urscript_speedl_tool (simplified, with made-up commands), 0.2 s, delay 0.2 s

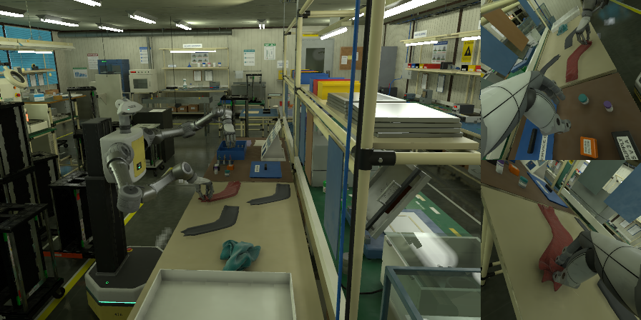R -202 741 1888, 13 99 8, 84 -15 52, 6, tips 16 36 134, 25 57 136, 7 59 136, -11 56 132. L -89 568 2411, 0 100 0, -32 0 95, 44, tips 14 -21 134, 25 -81 135, 6 -81 135, -11 -82 131. Base. Camera 1560, 0 27 96, 100 1 0

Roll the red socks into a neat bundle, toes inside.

right: speedl(in_tool([-0.002, 0.046, -0.070, 0.30, 0.01, 0.00]), a=5)
right: rq_move(255)
right: set_thumb([0.000, 0.010, -0.008])
right: set_index([-0.008, -0.002, -0.007])
right: set_middle([-0.001, 0.004, -0.008])
right: set_ring([0.000, 0.000, 0.000])
left: speedl(in_tool([0.000, 0.000, 0.000, 0.00, 0.00, 0.00]), a=5)
left: rq_move(145)
left: set_thumb([0.000, 0.000, 0.000])
left: set_index([0.000, 0.000, 0.000])
left: set_middle([0.000, 0.000, 0.000])
left: set_ring([0.000, 0.000, 0.000])
set_base([0.000, 0.000, 0.00])
